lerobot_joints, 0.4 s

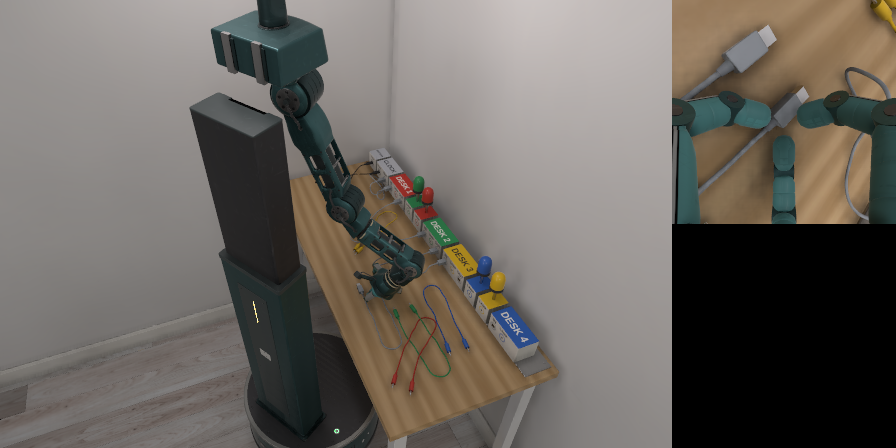R joints 72 14 43 -8 -93 -77, 197 -166 16, 37 52 -77, 93 -18 32, 24, tips 0 -20 137, 18 10 136, -18 10 136. Torso joints 839. Base. Camera -718 -800 1287, 56 49 -67, 63 -77 -4
{"j1.pos": 71.9, "j2.pos": 13.6, "j3.pos": 43.1, "j4.pos": -8.2, "j5.pos": -93.0, "j6.pos": -76.7, "grip.pos": 16, "thumb_x.pos": 0.0, "thumb_y.pos": -20.4, "thumb_z.pos": 136.6, "index_x.pos": 17.5, "index_y.pos": 10.1, "index_z.pos": 136.5, "middle_x.pos": -17.6, "middle_y.pos": 10.2, "middle_z.pos": 136.3, "t1.pos": 838.5, "forward.pos": 0.0, "left.pos": 0.0, "turn_left.pos": 0.0}

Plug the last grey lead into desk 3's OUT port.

{"j1.pos": 71.8, "j2.pos": 15.8, "j3.pos": 37.1, "j4.pos": -8.1, "j5.pos": -89.3, "j6.pos": -76.1, "grip.pos": 16, "thumb_x.pos": 0.0, "thumb_y.pos": -20.5, "thumb_z.pos": 136.8, "index_x.pos": 17.6, "index_y.pos": 10.3, "index_z.pos": 136.4, "middle_x.pos": -17.3, "middle_y.pos": 9.7, "middle_z.pos": 136.3, "t1.pos": 838.4, "forward.pos": 0.0, "left.pos": 0.0, "turn_left.pos": 0.0}
